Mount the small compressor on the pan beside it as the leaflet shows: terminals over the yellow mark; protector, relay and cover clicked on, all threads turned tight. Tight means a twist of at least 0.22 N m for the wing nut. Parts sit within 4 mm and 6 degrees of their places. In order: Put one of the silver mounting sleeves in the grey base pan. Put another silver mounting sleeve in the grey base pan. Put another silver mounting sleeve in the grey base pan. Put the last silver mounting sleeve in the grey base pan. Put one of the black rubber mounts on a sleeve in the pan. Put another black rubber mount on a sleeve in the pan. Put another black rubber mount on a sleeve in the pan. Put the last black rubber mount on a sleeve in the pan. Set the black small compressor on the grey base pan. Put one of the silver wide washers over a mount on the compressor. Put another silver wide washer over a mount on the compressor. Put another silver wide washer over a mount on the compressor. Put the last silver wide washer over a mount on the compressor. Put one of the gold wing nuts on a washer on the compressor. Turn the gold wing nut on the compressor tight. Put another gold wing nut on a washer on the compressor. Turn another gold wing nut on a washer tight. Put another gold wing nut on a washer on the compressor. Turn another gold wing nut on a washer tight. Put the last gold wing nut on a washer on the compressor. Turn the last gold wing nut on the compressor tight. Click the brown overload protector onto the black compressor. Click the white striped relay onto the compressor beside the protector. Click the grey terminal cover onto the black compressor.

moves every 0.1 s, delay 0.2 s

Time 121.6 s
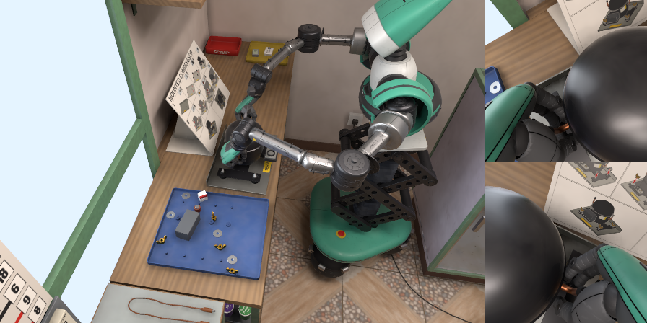C547 R510742517531589466409538518012t516532623i524565625m506554622r490542559l479540553e570690598 L502741474543589518589462477010t516467623i524439624m506445622r490458559l478459553e578696421

Rt499484498i500501501r500500502l500500502 Lt499497501i499487499m500496501r500500502l500500502
Rt500494498r500500502l500500502 Li499499500r500500502
Rt501501500i500499500 Li500509502
R500495501t501506500m500501500r500500502 L501496498t500499500i501512502r500500502l500500502
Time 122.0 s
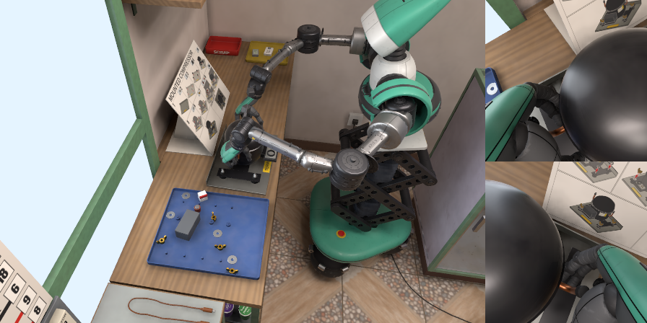C547 R510743518532589467410539518058t514501623i524575625m506573625r490541564l479539558e570691598 L502741475543588517589461477048t515482624i523413623m506426625r490459564l478460557e578696421

R500486503t501509501l500500501e500491502 L500487497r500501501
R501476504t500510501e501486504 L500476497i501508500r500501501
R502470505t500511502e501485504 L500470496l501501501
R502464505t500510501e501484503 L500465495500500501500i500502500
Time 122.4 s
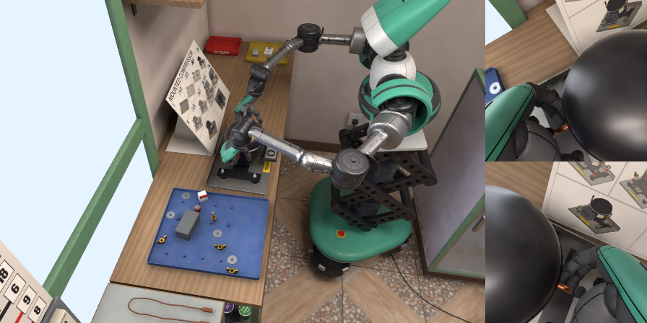C547 R510740519532589467410540518051t515508623i524574625m506574625r490541566l479539559e570690599 L502738474544588517589460477041t515481624i524424626m507426625r490459565l478460559e578695421

R501461507502500501500e502481503 L500462494499501502500i500499500e500486499
R503461511505499504500e503479506 L499461490498501506500
R505465516508498508500e505477510 L498466484496502510500
R506471519510498510500 L498474480495502513500
